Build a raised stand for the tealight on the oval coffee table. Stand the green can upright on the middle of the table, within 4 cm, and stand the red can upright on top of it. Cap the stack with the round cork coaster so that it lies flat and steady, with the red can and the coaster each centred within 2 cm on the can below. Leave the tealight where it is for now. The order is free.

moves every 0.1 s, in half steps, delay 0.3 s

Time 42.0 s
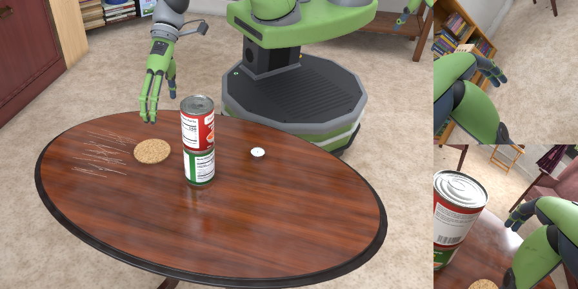C539 R465637461496599487474486405118t515473640i523611644m506610644e524519535 L639619524500600500451500587118t515527641i523390644m506390644e653503618

R482588512516494497500
R493562504510496498500
R498530500
hold
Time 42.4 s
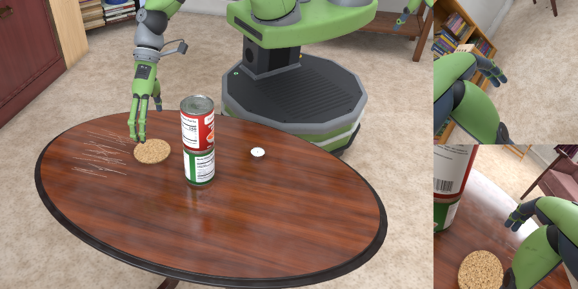C539 R457654466499600498479498402118t515473640i523611644m506610644e519532523 L639619524500600500451500587118t515527641i523390644m506390644e653503618

R502498502
hold
hold
hold
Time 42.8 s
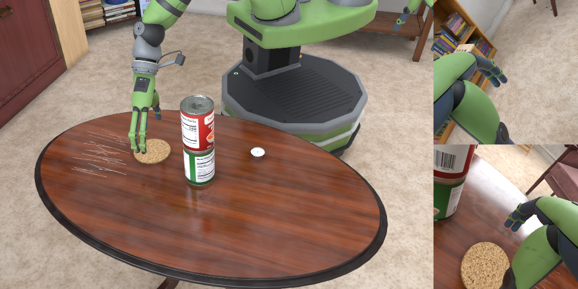C539 R457659466500600500480500402118t515473640i523611644m506610644e518535521 L639619524500600500451500587118t515527641i523390644m506390644e653503618

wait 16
R500520502500498500500
R501544504
R503558503
R501552504
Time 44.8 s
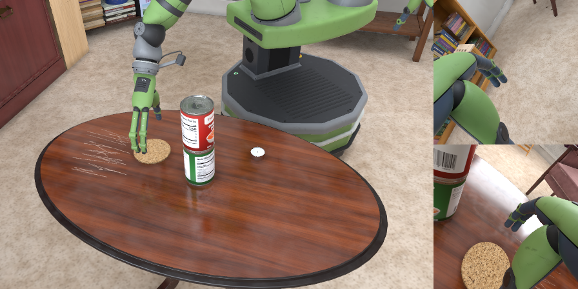C539 R457659466500600500480500402118t515473640i523611644m506610644e519535521 L639619524500600500451500587118t515527641i523390644m506390644e653503618

R502544502
R500538502
R500524502
hold
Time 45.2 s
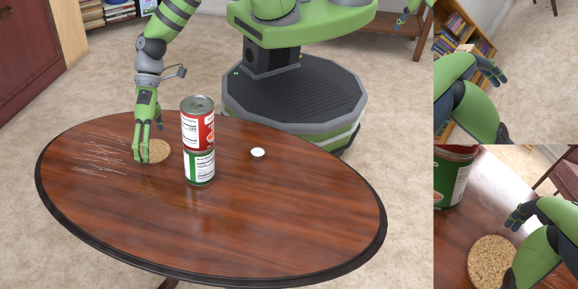C539 R458670466500600500480500402118t515473640i523611644m506610644e518543515 L639619524500600500451500587118t515527641i523390644m506390644e653503618

hold
R500502502m500501501
hold
hold
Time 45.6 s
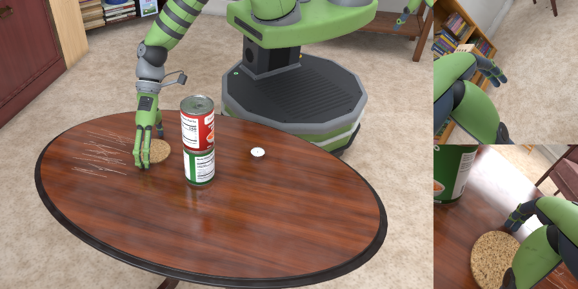C539 R457673466499600499480499402118t515473640i523611644m506610643e517546514 L639619524500600500451500587118t515527641i523390644m506390644e653503618

Rm499502501
hold
Rm499503501
hold
hold
hold
hold
Rm499503500
hold
hold
hold
Rm500503501
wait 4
Rm500502500
hold
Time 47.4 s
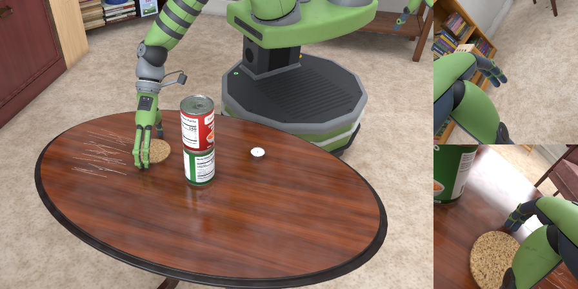C539 R457673466499600499480499402118t515473640i523611644m506611643e517546514 L639619524500600500451500587118t515527641i523390644m506390644e653503618

hold
hold
hold
Rm500501500
hold
hold
Rm500501501
hold
Rm500500501
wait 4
R504500520503498497500
R508500535
R509498549m500498501
R512498553504500499500m500496501
R510498555m500495501
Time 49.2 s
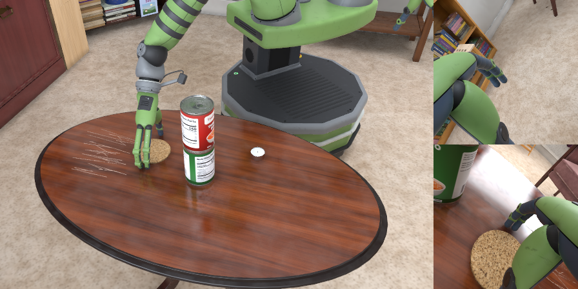C539 R458673469500600499481499402118t515473640i523611644m506614643e517545514 L639619524500600500451500587118t515527641i523390644m506390644e653503618

R512500557
R510500557m500496500
R512500557m500495500
R510500557
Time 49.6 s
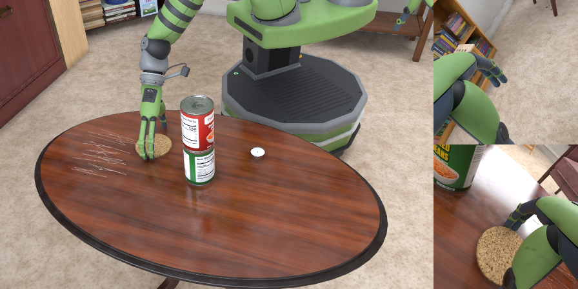C539 R459672478500600500481500402118t515473640i523611644m506612644e517542516 L639619524500600500451500587118t515527641i523390644m506390644e653503618

R512498557m500497501
R512498557
R512498557
R510500557
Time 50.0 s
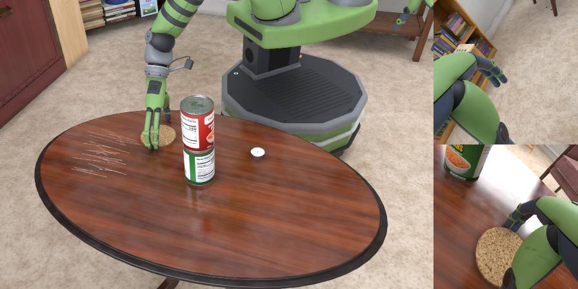C539 R461672488500600500481500402118t515473640i523611644m506610643e517540518 L639619524500600500451500587118t515527641i523390644m506390644e653503618

R510500557
R512500557
R512498557
R510498557m500499500
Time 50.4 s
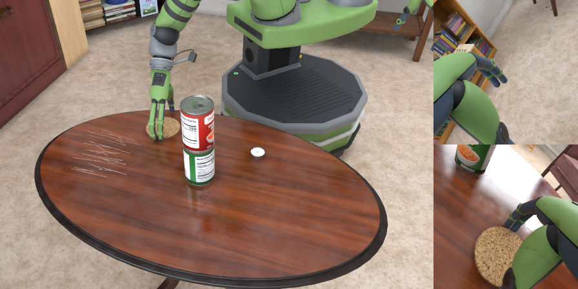C539 R463672498500600500481500402118t515473640i523611644m506610644e516538519 L639619524500600500451500587118t515527641i523390644m506390644e653503618

R510498555
R510500553
R511498551
R510498545
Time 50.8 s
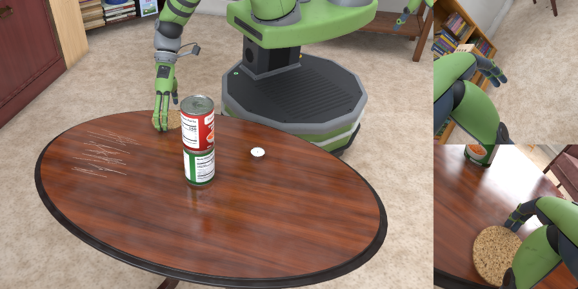C539 R465672508500600500481500402118t515473640i523611644m506609644e515537520 L639619524500600500451500587118t515527641i523390644m506390644e653503618

R508496535
R504482520m500501500
R501468506
R500470498
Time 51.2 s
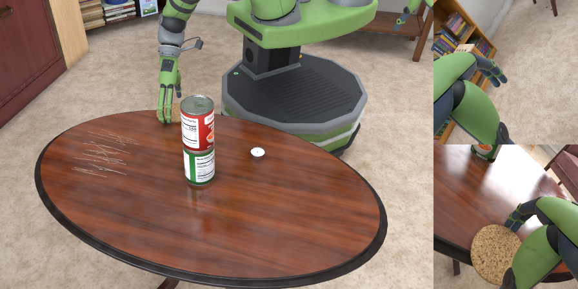C539 R467672516500600501481501402118t515473640i523611644m506609644e514537521 L639619524500600500451500587118t515527641i523390644m506390644e653503618

hold
R500494500
hold
hold
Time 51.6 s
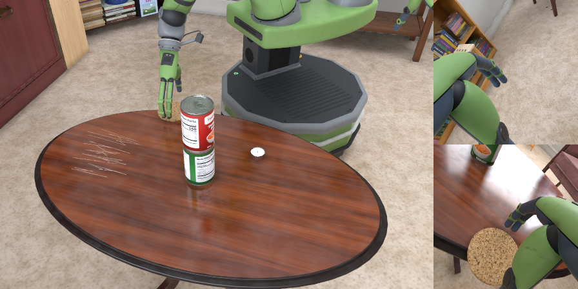C539 R467668516500600501481501402118t515473640i523611644m506610644e514532524 L639619524500600500451500587118t515527641i523390644m506390644e653503618

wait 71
R503496503499506494500t500514503i500495500m500496500
R505494505500514490500t500523504i500489500m500490500
R508490508500524482500t500522503i500487500m500488500
R510486508499530478500t500510500i500487500m500488500
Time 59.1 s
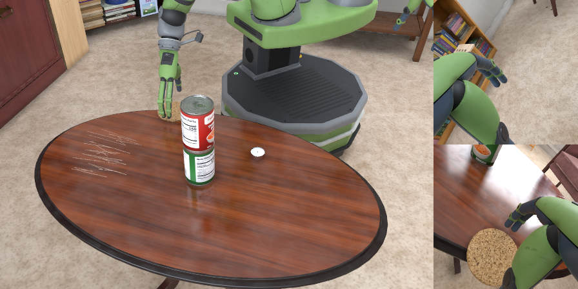C539 R467668516501600501481501402118t515473641i523611644m506610644e514532525 L639619524500600500451500587118t515527641i523390644m506390644e653503618

R510484510498534474500t500504500i500487500m500488500
R510484510498536474500i500488500m500488500
R508486510500536473500i500488500m500488500
R506488511500536473500t500503498i500488500m500488500
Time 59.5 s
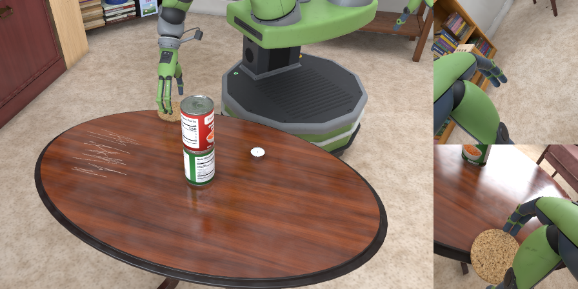C539 R469667517510599500469503405087t515496644i523597644m506598644e512529527 L639619524500600500451500587118t515527641i523390644m506390644e653503618

R506490511498536474500t500506498i500488500m500488500
R505490511499536476500t500506501i500488500m500488500
R505492511499536476500t500510502i500489500m500488500
R503492512500536473500t500512502i500495500m500495500
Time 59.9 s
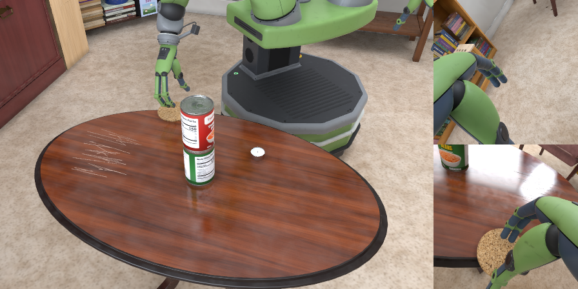C539 R471664518527596495449510415072t515495645i523581644m506583644e509526532 L639619524500600500451500587118t515527641i523390644m506390644e653503617

R501496514500536473500t500511501i500497500m500495500
R501496512498536474500t500506500i501500500m500499500
R499496513498536474500t500506501i500493499m500495499
R499496513498536474500t500501500i500499500m500499500
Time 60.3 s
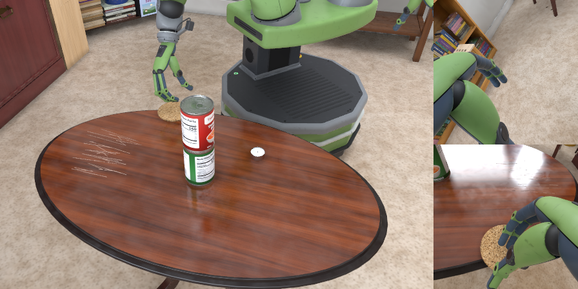C539 R473663520542590486431521431046t515508646i523568644m506569644e505524536 L639619524500600500451500587118t515527641i523390644m506390644e653503617

R497496513500536473500t500504501i499498500m500498500
R497498515500536473500t500515501i499494498m500496499
R495498515500536473500t500499500i500501500m500501500
R495498515499536476500t500498499i501503501
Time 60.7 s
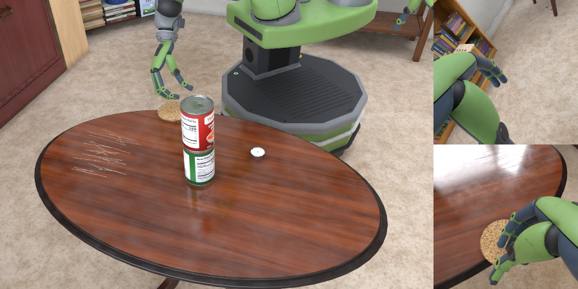C539 R473662521551583476422532446036t515514647i523564643m506565643e502524538 L639619524500600500451500587118t515527641i523390644m506390644e653503617

R493498516499536476500
R496500517498536474500
R494500518498536474500
R494500518500536473500
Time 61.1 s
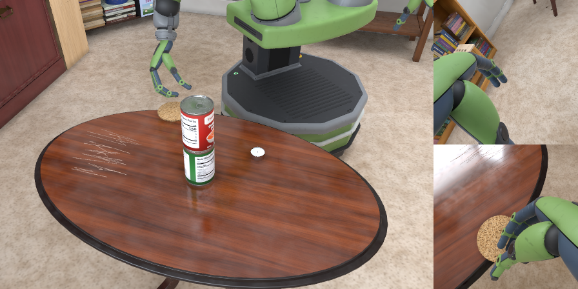C539 R473661523557572461418547467035t515516647i523565644m506566644e497525539 L639619524500600500451500587118t515527641i523390644m506390644e653503617

R492500518500534473500
R492502520498534474500
R493504522498536474500
R495506522498536474500
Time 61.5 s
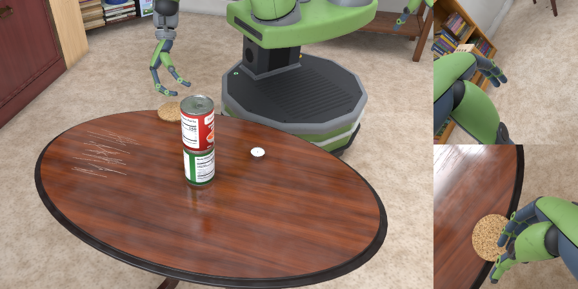C539 R472661525558562447422561485036t515515646i523566644m506566644e493527540 L639619524500600500451500587118t515527641i523390644m506390644e653503617

R494510520500536473500
R494514520501536475500
R493518516501536475500
R495522513498536474500
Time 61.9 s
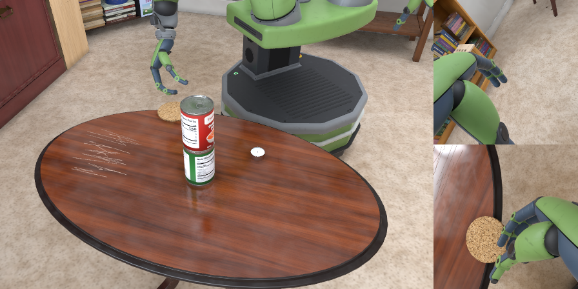C539 R470662528554552434432573502036t515515646i523566644m506566644e489531539 L639619524500600500451500587118t515527641i523390644m506390644e653503617

R494526510498536474500
R495526507498536474500
R495524505498536474500
R497524505498536474500
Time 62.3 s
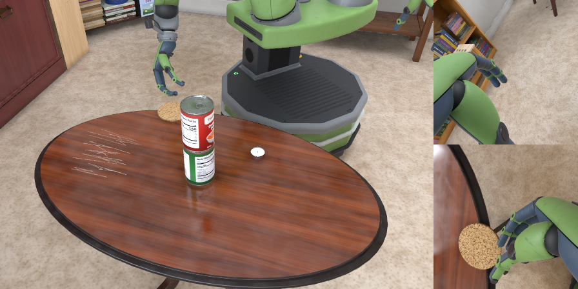C539 R468665530545543422447583516036t515515646i523566644m506566644e484537538 L639619524500600500451500587118t515527641i523390644m506390644e653503617

R498522502500536473500
R498522502501536475500
R498520502501536475500
R498522502499534476500
